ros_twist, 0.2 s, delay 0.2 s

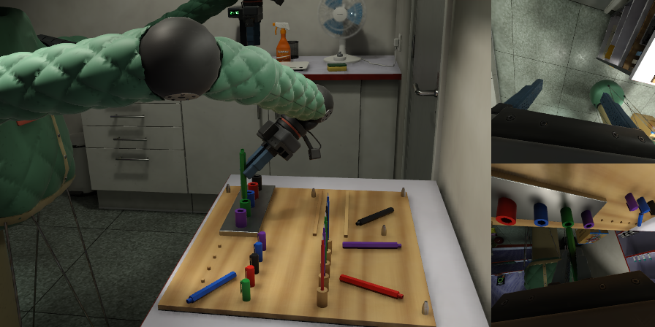R 627 29 130, -67 -38 -64, 49 -87 0, 13. L 538 692 319, 0 0 -100, 0 -100 0, 110. Base. Camera 842 -1095 555, -18 92 -34, 98 18 -4

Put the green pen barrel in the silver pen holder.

right_twist: {linear: {x: 0.002, y: -0.001, z: -0.024}, angular: {x: 0.00, y: 0.00, z: -0.02}}
right_gripper: {position: 0.000}
left_twist: {linear: {x: 0.000, y: 0.000, z: 0.000}, angular: {x: 0.00, y: 0.00, z: 0.00}}
left_gripper: {position: 0.110}
cmd_vel: {linear: {x: 0.000, y: 0.000}, angular: {z: 0.00}}
